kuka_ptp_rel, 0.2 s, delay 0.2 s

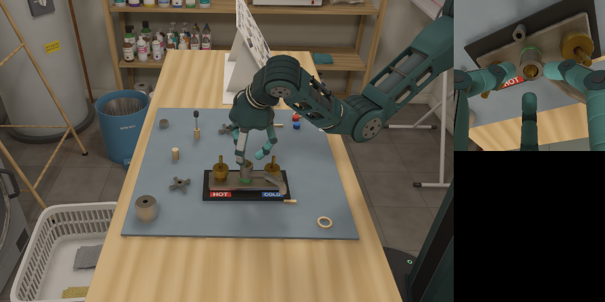R joints -38 44 88 -44 -112 -126, 524 257 109, 5 1 -100, -77 63 -3, 36, tips 0 -26 152, 22 13 152, -23 13 152. Torso joints 674. Base. Camera 390 1001 680, 19 -78 -60, -97 -25 1

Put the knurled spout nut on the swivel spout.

PTP_REL {A1 -2.14, A2 -0.40, A3 2.70, A4 1.97, A5 0.23, A6 -5.39}
GRIP(41.8)
